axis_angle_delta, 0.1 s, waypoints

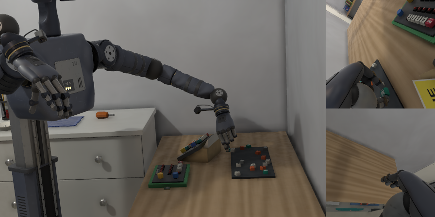R 435 -428 442, 0 0 -100, 100 0 0, 96, tips 15 -12 123, 21 106 124, 4 106 125, -13 107 122, -28 104 102. L 439 530 72, 24 10 -97, -35 94 1, 5, tips 15 -32 124, 16 -60 125, 6 -44 69, -10 -41 62, -21 -40 56. Base. Camera 1296 -1281 675, -53 83 -21, 85 52 -7

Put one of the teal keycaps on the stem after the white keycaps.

right position: 0.0 0.0 0.0
left position: -1.4 -5.1 -0.1; rotation: -0.04 0.01 -1.00 18.5; gripper: 0.0; thumb: 0.1 -0.4 -0.1; index: 0.0 0.3 -0.1; middle: 0.0 0.0 0.0; ring: 0.0 0.1 0.1; little: 0.0 0.0 0.0
base: 0.0 0.0 0.0
